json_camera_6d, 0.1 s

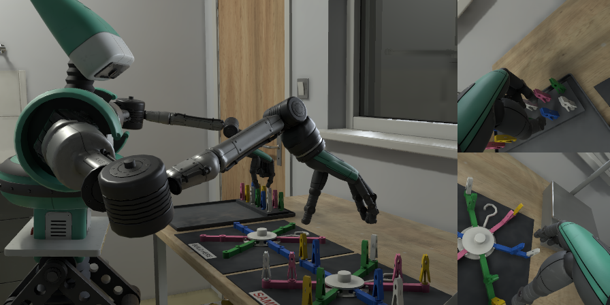R 204 122 1019, 2 99 13, 99 -3 14, 96, tips 15 -12 123, 21 106 124, 4 106 125, -13 107 122, -28 104 102. L 114 106 1803, 2 99 13, -91 7 -40, 13, tips 15 -27 124, 15 -67 126, 6 -44 75, -10 -40 66, -22 -39 60. Base. Camera 441, -2 -99 -13
{"right": {"position": [0.204, 0.122, 1.019], "rotation": [-0.140, -0.124, 0.982, 0.990, -0.033, 0.137], "gripper": 0.096, "thumb": [0.015, -0.012, 0.123], "index": [0.021, 0.106, 0.124], "middle": [0.004, 0.106, 0.125], "ring": [-0.013, 0.107, 0.122], "little": [-0.028, 0.104, 0.102]}, "left": {"position": [0.114, 0.106, 1.803], "rotation": [0.403, 0.107, -0.909, -0.915, 0.074, -0.397], "gripper": 0.013, "thumb": [0.015, -0.027, 0.124], "index": [0.015, -0.067, 0.126], "middle": [0.006, -0.044, 0.075], "ring": [-0.010, -0.040, 0.066], "little": [-0.022, -0.039, 0.060]}, "base": [0.000, 0.000, 0.000]}

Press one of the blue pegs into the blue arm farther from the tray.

{"right": {"position": [0.204, 0.122, 1.019], "rotation": [-0.140, -0.124, 0.982, 0.990, -0.033, 0.137], "gripper": 0.096, "thumb": [0.015, -0.012, 0.123], "index": [0.021, 0.106, 0.124], "middle": [0.004, 0.106, 0.125], "ring": [-0.013, 0.107, 0.122], "little": [-0.028, 0.104, 0.102]}, "left": {"position": [0.115, 0.127, 1.806], "rotation": [0.419, 0.106, -0.902, -0.908, 0.075, -0.413], "gripper": 0.013, "thumb": [0.015, -0.027, 0.124], "index": [0.015, -0.066, 0.126], "middle": [0.006, -0.044, 0.075], "ring": [-0.010, -0.040, 0.067], "little": [-0.021, -0.038, 0.059]}, "base": [0.000, 0.000, 0.000]}
